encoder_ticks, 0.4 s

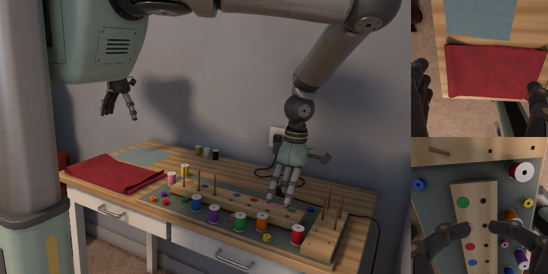R joints 86 67 -120 106 -59 -9 -54, 411 -396 107, -3 0 -100, -100 -2 3, 21, tips 0 -20 129, 23 103 129, 0 18 130, -23 102 129. L joints 102 55 -120 108 -68 0 -128, 480 318 213, 0 0 -100, 0 -100 0, 126, tips 0 76 145, 23 -74 147, 0 -74 147, -23 -74 147. Torso joints 824. Base. Camera -423 -632 501, 82 50 -28, 53 -85 3
3026,2806,681,3251,1381,1940,1429,21,0,-20,129,23,103,129,0,18,130,-23,102,129,3205,2672,682,3281,1269,2049,589,126,0,76,145,23,-74,147,0,-74,147,-23,-74,147,824,0,0,2048

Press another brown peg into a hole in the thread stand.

3046,2873,656,3134,1407,2008,1261,21,0,-20,128,23,103,130,0,19,130,-23,102,129,3203,2670,681,3279,1271,2047,589,126,0,76,145,23,-74,147,0,-74,147,-23,-74,147,825,0,0,2048
